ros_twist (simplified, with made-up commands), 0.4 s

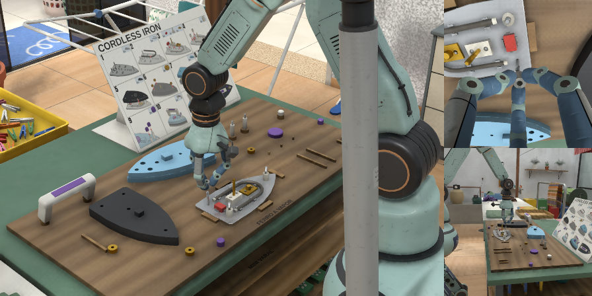R 390 58 87, 0 0 -100, 65 76 0, 9, tips 0 -11 146, 12 6 147, -11 7 146. Base. Camera -476 990 912, 57 -65 -50, -75 -66 0

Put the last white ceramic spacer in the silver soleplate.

twist: {linear: {x: -0.002, y: -0.005, z: -0.013}, angular: {x: 0.05, y: 0.09, z: 0.00}}
gripper: {position: 0.000}
thumb: {thumb_x: 0.000, thumb_y: 0.000, thumb_z: 0.000}
index: {index_x: 0.000, index_y: 0.000, index_z: 0.000}
middle: {middle_x: 0.000, middle_y: 0.000, middle_z: 0.000}
cmd_vel: {linear: {x: 0.000, y: 0.000}, angular: {z: 0.000}}
